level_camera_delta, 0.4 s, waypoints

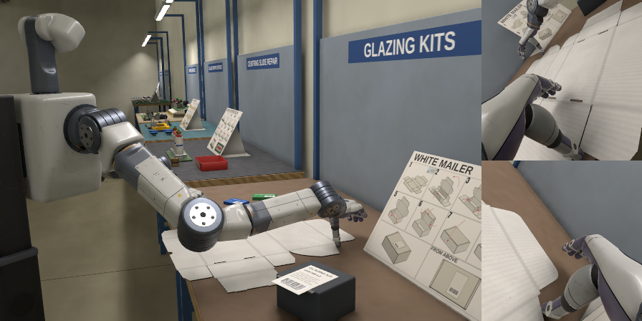R 283 446 1245, 23 92 33, 52 -40 76, 96, tips 15 -5 123, 21 106 124, 4 106 125, -13 107 122, -28 104 102. L -158 453 1369, 23 96 -13, -84 26 48, 96, tips 15 13 123, 21 -106 124, 4 -106 125, -12 -107 122, -28 -104 102. Base. Camera 480, -1 18 98, 100 3 0

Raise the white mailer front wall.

R491491480498498503501t501496499i500500500m500500500r500500500l500500500 L491488502500501500500t500499500 B500500500
